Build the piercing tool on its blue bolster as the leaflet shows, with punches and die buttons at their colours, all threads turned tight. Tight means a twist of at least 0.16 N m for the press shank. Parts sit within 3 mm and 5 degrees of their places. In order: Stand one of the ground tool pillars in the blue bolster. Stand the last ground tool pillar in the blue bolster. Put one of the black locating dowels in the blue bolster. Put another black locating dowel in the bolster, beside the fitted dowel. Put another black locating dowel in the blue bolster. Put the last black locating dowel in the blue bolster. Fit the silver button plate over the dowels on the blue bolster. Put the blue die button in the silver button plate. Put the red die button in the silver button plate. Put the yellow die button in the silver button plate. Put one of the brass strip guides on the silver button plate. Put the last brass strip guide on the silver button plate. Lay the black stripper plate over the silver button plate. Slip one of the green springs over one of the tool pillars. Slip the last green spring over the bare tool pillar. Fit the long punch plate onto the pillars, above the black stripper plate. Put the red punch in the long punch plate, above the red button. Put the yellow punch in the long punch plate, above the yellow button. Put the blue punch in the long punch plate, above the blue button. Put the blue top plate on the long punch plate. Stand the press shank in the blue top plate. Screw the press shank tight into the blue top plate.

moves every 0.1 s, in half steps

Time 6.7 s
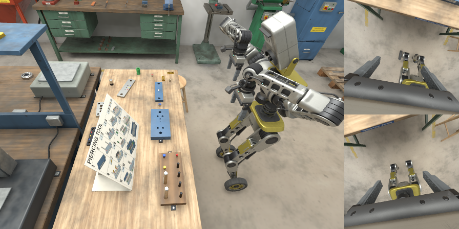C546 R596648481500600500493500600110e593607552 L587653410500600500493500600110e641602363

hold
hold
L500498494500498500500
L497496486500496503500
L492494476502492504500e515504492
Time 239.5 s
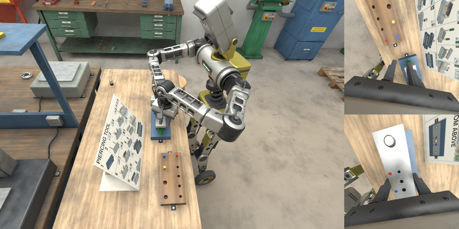C546 R494702445500600500400500493058e481648516 L501671398500600500410500544029e561625359

R500504500
R500502500
R500502500
R503502500
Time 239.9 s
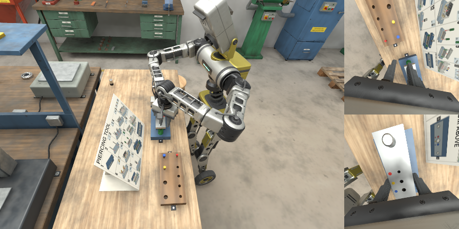C546 R494704445500600500400500493058e481650517 L501671398500600499410500544029e561625359

R500502500
R500502500
R500504500
R501504501
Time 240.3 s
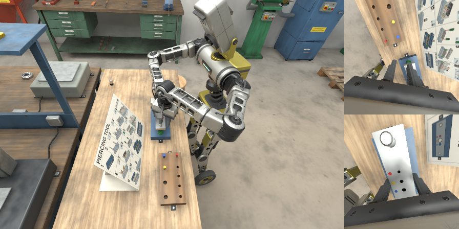C546 R494707445500600500400500493058e481651517 L501671398500600499410500544029e561625359

R501502501
hold
hold
R500504500500500500511 L506510497
R500500500 L512524492
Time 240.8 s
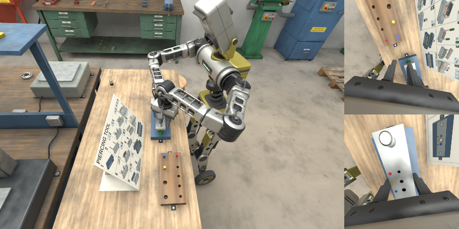C546 R494707445500600500400500493064e481651517 L502671398500600499410500544029e562625359

R501488501 L521544484
R500474506 L527560476
R499470521 L534574472
R498472541e489480539 L538584470
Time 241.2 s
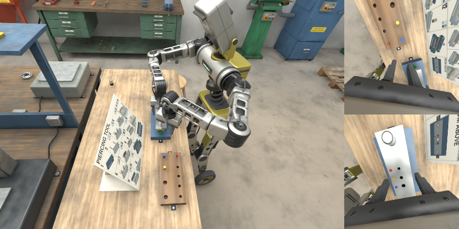C546 R494703447500600500400500493069e481650518 L507683393500600499410500544029e569631356

R494482565 L540588469
R492492585501500499503 L540586469
R492500601 L538576470
R492500607 L534564474
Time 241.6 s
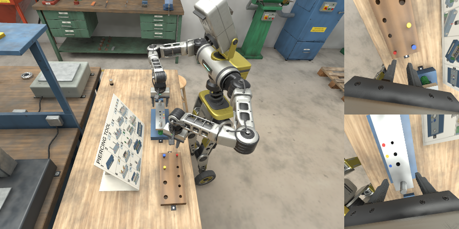C546 R492701464500600500400500493072e479648535 L515701387500600500410500544029e579637354

R490500608500498500500 L527544479
R490500608500498500504 L521526484
R490500608 L511512491
R490500608
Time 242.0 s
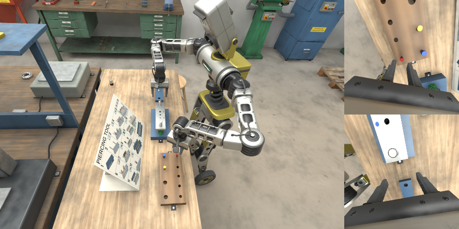C546 R490700487500600499400500492076e484647559 L520708383500600499410500544029e584639354

R490504608e551480607
R490510608
R492520604
R492532601501500499503
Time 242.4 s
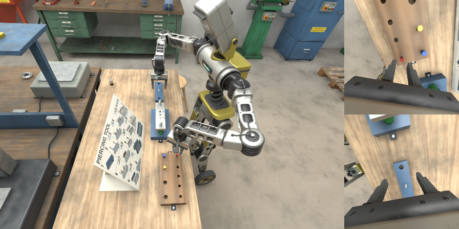C546 R488703510500600499400500492076e497643582 L520708383500600499410500544029e584639354

R493538591
R495538577
R495530555501500501500
R496522537
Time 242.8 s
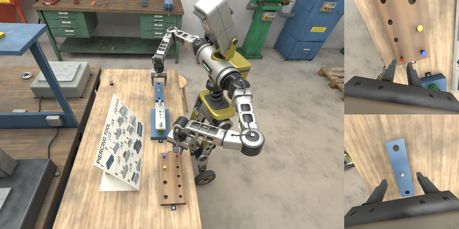C546 R487710526500600500400500492079e509642593 L520708383500600499410500544029e584639354

R498512517
hold
hold
L501510499501500501500
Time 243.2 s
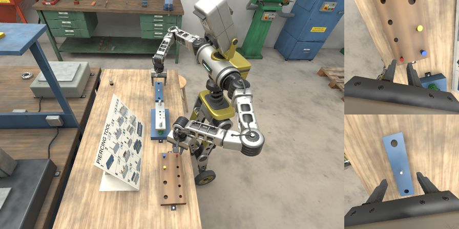C546 R487712528500600500400500492079e511641595 L520708383500600499410500544029e584639354

L501520499
L501530499
L499536499501500499500e489500500
L499532499e492502500
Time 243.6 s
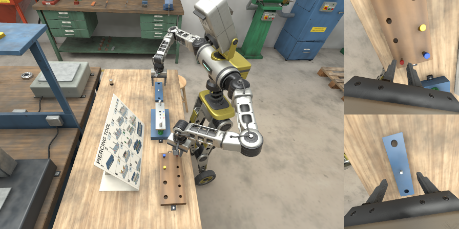C546 R487712528500600500400500492079e511641594 L520714383500600500410500544029e583640354

L499524501
L501514501
hold
hold
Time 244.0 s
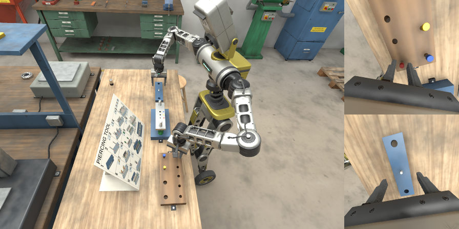C546 R487712528500600500400500492079e511641594 L520717383500600501410500544029e582641354

L500500500500500500471
hold
hold
hold
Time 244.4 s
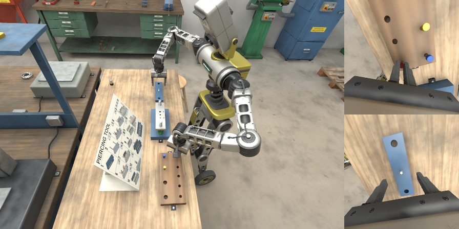C546 R487712528500600500400500492079e511641594 L520717383500600501410500543010e582641354

hold
hold
L500486500
L500472500
L499458501
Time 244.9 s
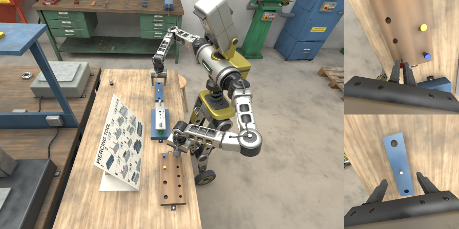C546 R487712528500600500400500492079e511641594 L520714383500600501410500544010e583640354

L497450506500498500500
L490434520500496500500
L483422536500494500500
L478412548500492500500
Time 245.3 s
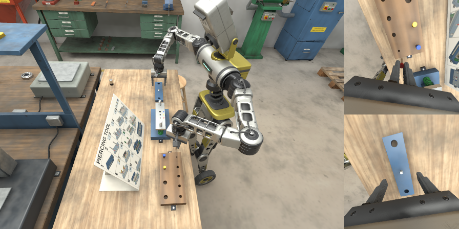C546 R487712528500600500400500492079e511641594 L517699388500600501408500540010e582637354

Re500502500 L475412553500490500500e454468506
L470418562500488500500
L466430572500486500500
L463452585501484499500
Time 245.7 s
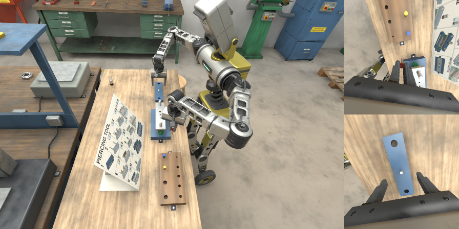C546 R487712528500600500400500492079e511642595 L511682403500600500405499532010e569630356

L457472594501484499500
L453488598500484500500
L453498598501482501500e407484554
L455506597501482501500e412488560
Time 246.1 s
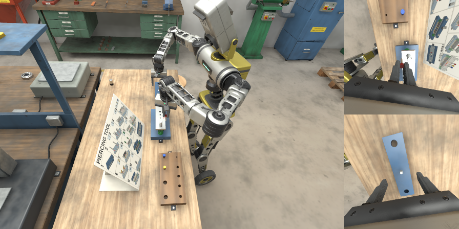C546 R487712528500600500400500492079e511642595 L501680423500600501402500519010e549627365

L457514594501482501500
L466538575501486501500
L475556553500492500500
R500500500 L487554529500496500500
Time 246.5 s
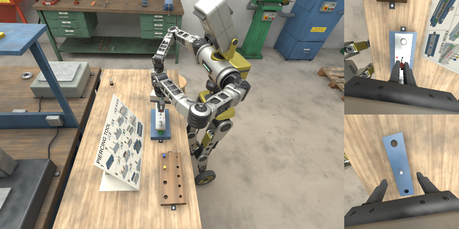C546 R487712528500600500400500492079e511642595 L495689438501600500401501511010e535630377

L493538513
L497520503
L500506500
hold
hold
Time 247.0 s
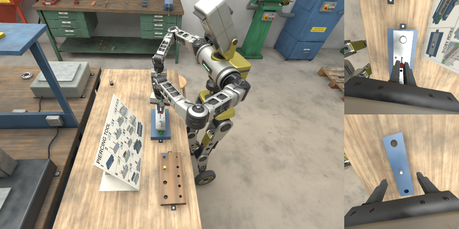C546 R487712528500600500400500492079e511642595 L494692439500600501401500510010e533632378

hold
L500504500
L499508501
L499512501
L500512500
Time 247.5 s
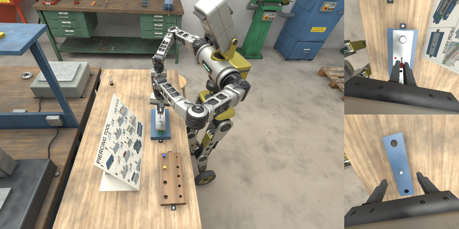C546 R487712528500600500400500492079e511642595 L494694439500600501401500510010e533633378

L500512500
L500510500
L500510500
L500512500
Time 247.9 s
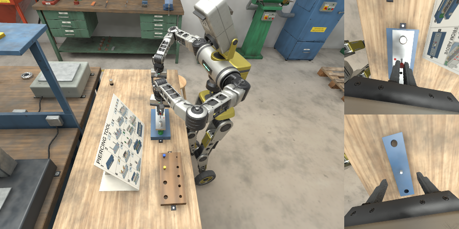C546 R487712528500600500400500492079e511642595 L494696439500600501401500510010e533634378

L500512500
L500512500
L500510500
L500510500
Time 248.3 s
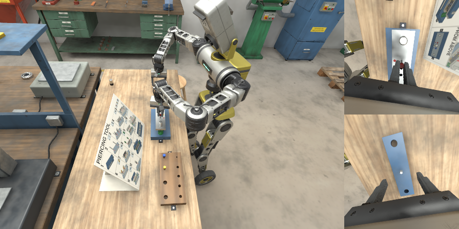C546 R487712528500600500400500492079e511642595 L494699439500600501401500510010e533636378

L500510500
L500512500
L500512500
L500512500
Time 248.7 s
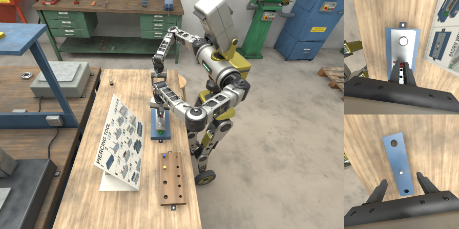C546 R487712528500600500400500492079e511642595 L494701439500600501401500510010e533637378

L500510500
L500510500
L500512500
L500516500
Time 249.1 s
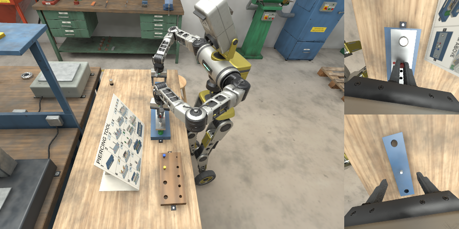C546 R487712528500600500400500492079e511642595 L494703439500600500401500510010e533638378

hold
hold
L500502500500498500510
L500502500500498500509
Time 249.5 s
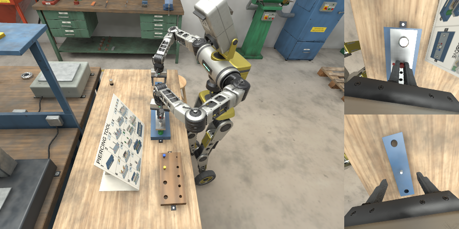C546 R487712528500600500400500492079e511642595 L494704439500600500400500510020e533639379

hold
L500500500
L500498500
L500486500
L499466499e501474496
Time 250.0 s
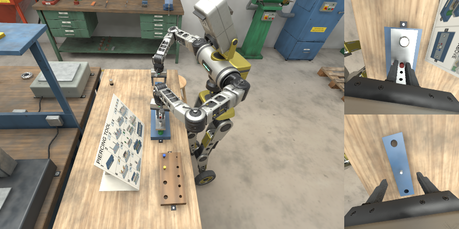C546 R487712528500600500400500492079e511642595 L494703439500600500400500509019e533638379

L500442494
L503428481500502500503
L509444446500504500500
L513472409500506500500
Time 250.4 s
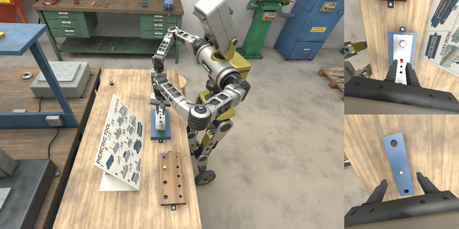C546 R487712528500600500400500492079e511642595 L495690434500600500401500511022e537631375

L515492389500508500500
L515500386500508500503
L516502387499508499500e577500451
L515502386499508499500e575494460
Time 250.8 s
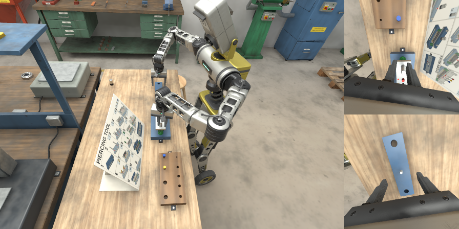C546 R487712528500600500400500492079e511642595 L498690410500600501401500516025e553632362

L514500388500508500500
L514500388500506500505
L515500386497506500500
L515504386497508500500
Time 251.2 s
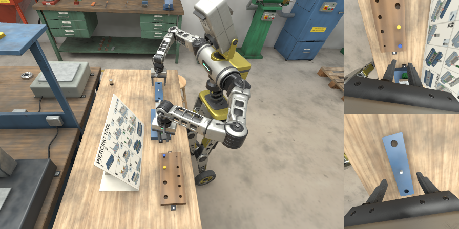C546 R487712528500600500400500492079e511642595 L501690386499600500402499521030e568632356

L514520393500508500500
L511542405500506500500
L509566435e517514496
L503578464497502500500
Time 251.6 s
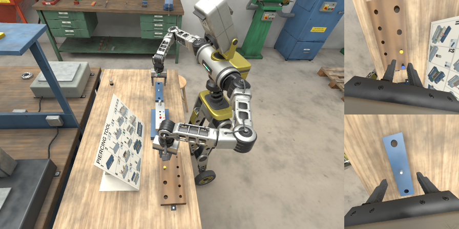C546 R487712528500600500400500492079e511641595 L504698366500600501403499526030e575635355

L501566487
L500546497
L500522500
hold
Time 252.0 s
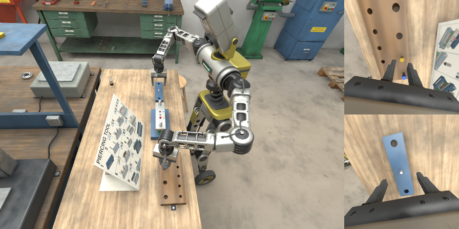C546 R487712528500600500400500492079e511641595 L504708364500600500404500526030e574638355

hold
hold
L499508501
L497520500503500500500
L497530500
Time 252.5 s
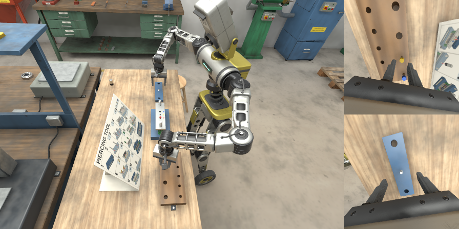C546 R487712528500600500400500492079e511641595 L504710364500600500404499526030e574639355

L499534501
L499532501
L500524500
L500512500
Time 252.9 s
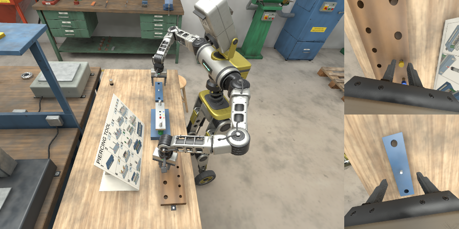C546 R487712528500600500400500492079e511641595 L504717365500600501404500526030e572641355

hold
hold
L500500500500500500470
hold
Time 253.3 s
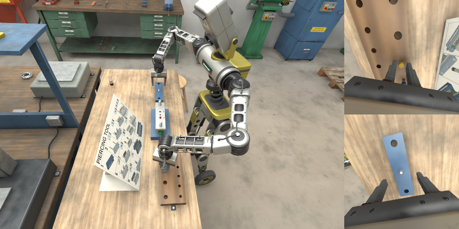C546 R487712528500600500400500492079e511641595 L504717365500600501404499526013e572641355

hold
hold
hold
hold
L500488500
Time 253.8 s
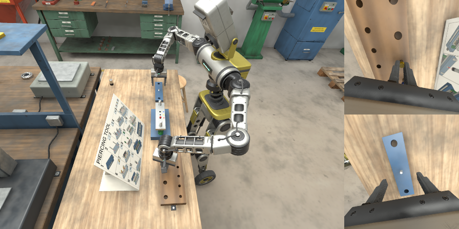C546 R487712528500600500400500492079e511641595 L504717365500600501403499526012e572641355

L500474500
L499460501
L500450506
L497436521
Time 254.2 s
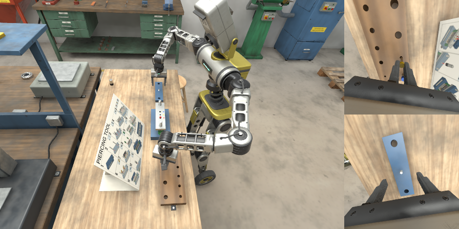C546 R487712528500600500400500492079e511641595 L504709365499600501404499526012e574639355

L496424537e496472499
L494414548e487468505
L492412556e486470503
L491420565e475474507
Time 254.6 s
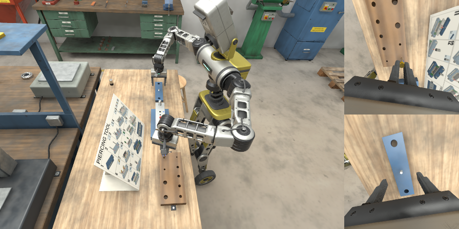C546 R487712528500600500400500492079e511642595 L502692375499600501404499526012e572633355

L492430577e466474510
L490448588
L489468598
L487486602
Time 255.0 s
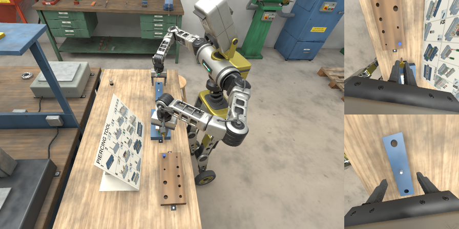C546 R487712528500600500400500492079e511641595 L500681393500600500403500526012e564629358

L488494605500502500500
L488500605e434488534
L486500607e430488541
L486500607e431488545
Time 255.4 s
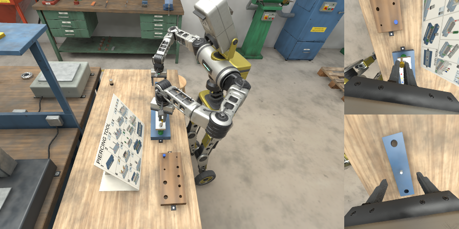C546 R487712528500600500400500492079e511641595 L497680415500600500404500527012e549627365

L488500605
L489506604
L487516600
L491538578
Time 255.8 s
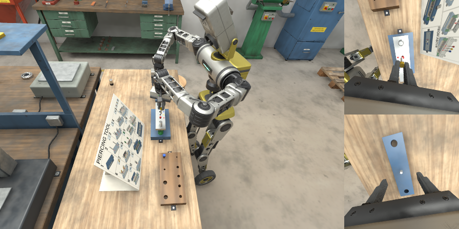C546 R487712528500600500400500492079e511642595 L495681437500600500404500527012e535626377

L494554554
L497552530
L499538513
L499520504
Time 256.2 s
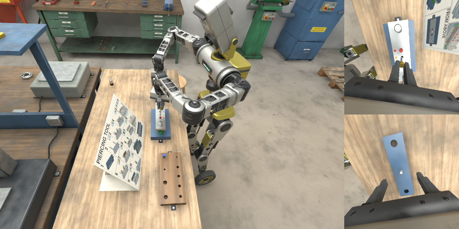C546 R487712528500600500400500492079e511641595 L494691445500600500404500527012e530631383

hold
hold
hold
L500502497
L499506499
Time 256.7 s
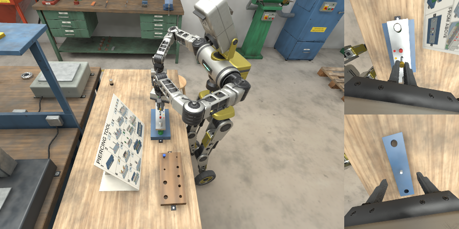C546 R487712528500600500400500492079e511641595 L494693445500600500404500527012e530632383

L499510499
L499510499
L500512500
L500512500
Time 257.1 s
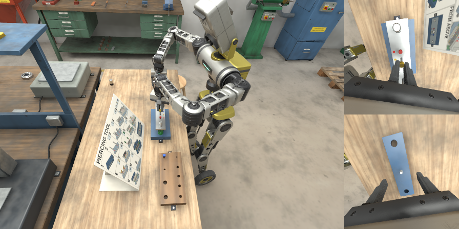C546 R487712528500600500400500492079e511641595 L494694445500600500404499527012e530633383

L500512500
L500518500
L499500499
L499500499
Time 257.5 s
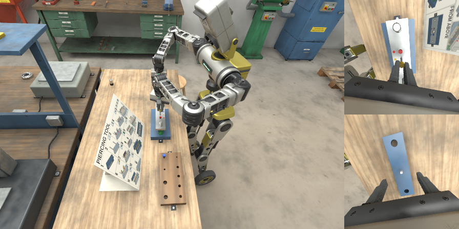C546 R487712528500600500400500492079e511641595 L493694445500600500404499527012e529633383

hold
hold
hold
hold
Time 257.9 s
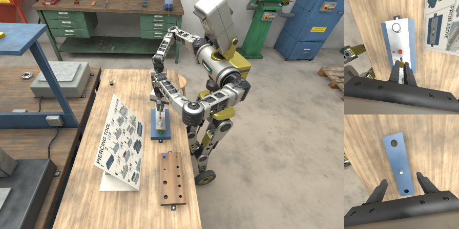C546 R487712528500600500400500492079e511642595 L493694445500600500404500527012e530633383

hold
L503500500
L504498501
L503500500
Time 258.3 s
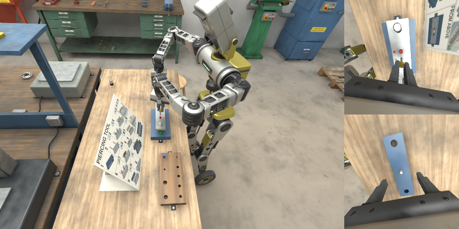C546 R487712528500600500400500492079e511641595 L494694445500600500404500527012e530633383

L500504500
L500510500
L500512500
L500518500
L500522500
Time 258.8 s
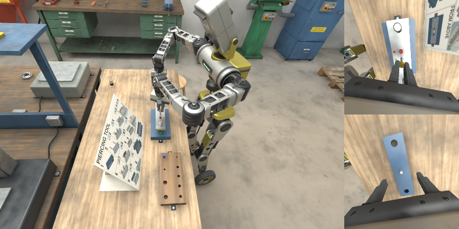C546 R487712528500600500400500492079e511641595 L494695445499600500404499527012e530633383

L499500499
hold
hold
hold
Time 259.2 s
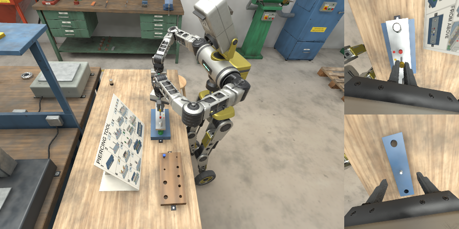C546 R487712528500600500400500492079e511642595 L494695445500600501404500527012e530633382

hold
L500500500
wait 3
L500502500
L500508500
L500512500
L500516500
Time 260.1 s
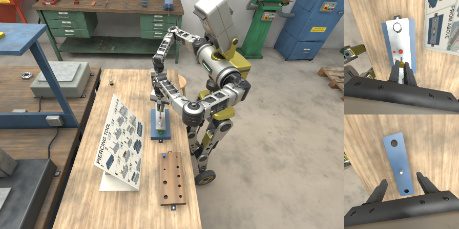C546 R487712528500600500400500492079e511641595 L494695445499600500404499527012e530633383

L500520500
L499500499
L499500499
hold
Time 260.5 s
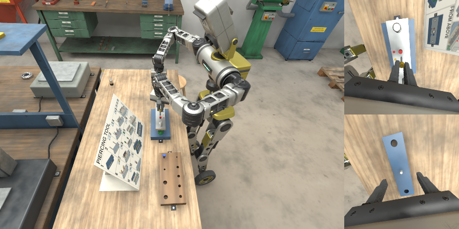C546 R487712528500600500400500492079e511642595 L494695445500600500404500527012e530634383

hold
hold
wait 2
L501500501
hold
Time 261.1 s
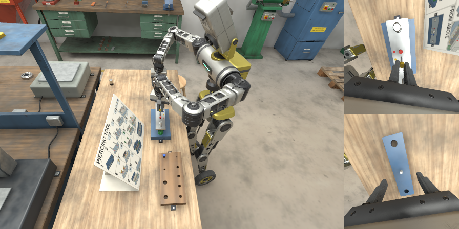C546 R487712528500600500400500492079e511641595 L494695445500600500404500527012e530634383

L501502501
L501506501
L500510500
L500514500
L500518500
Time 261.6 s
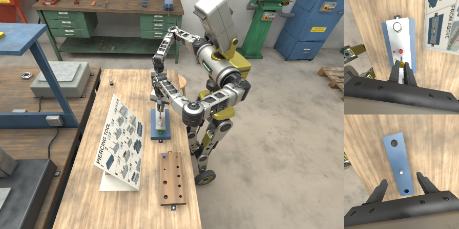C546 R487712528500600500400500492079e511641595 L494695446499600500404499527012e529634383

L500522500
L501526499
L500500497
hold
